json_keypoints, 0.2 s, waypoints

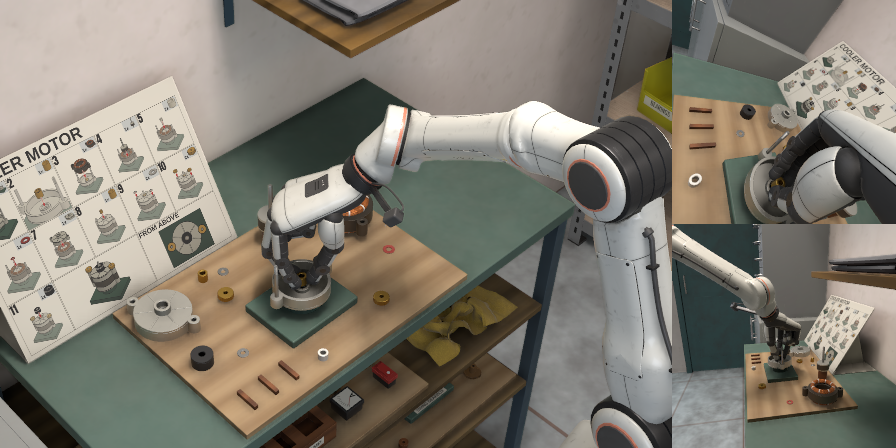R 646 -12 90, 3 4 -100, 77 64 5, 6, tips 22 50 176, 34 77 178, 9 79 178, -14 60 83, -31 58 76. Camera -165 944 1325, 46 -59 -67, -78 -63 2
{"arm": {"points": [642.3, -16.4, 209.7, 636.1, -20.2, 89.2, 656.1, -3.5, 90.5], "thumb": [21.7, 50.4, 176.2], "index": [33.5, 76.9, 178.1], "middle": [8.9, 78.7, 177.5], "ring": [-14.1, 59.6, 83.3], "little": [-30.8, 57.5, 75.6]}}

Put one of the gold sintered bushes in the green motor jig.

{"arm": {"points": [642.1, -16.2, 206.1, 638.6, -18.0, 85.7, 653.9, -5.2, 86.7], "thumb": [22.4, 55.4, 174.7], "index": [32.8, 73.3, 177.1], "middle": [8.8, 77.5, 177.5], "ring": [-14.3, 59.8, 82.8], "little": [-30.2, 57.6, 75.8]}}
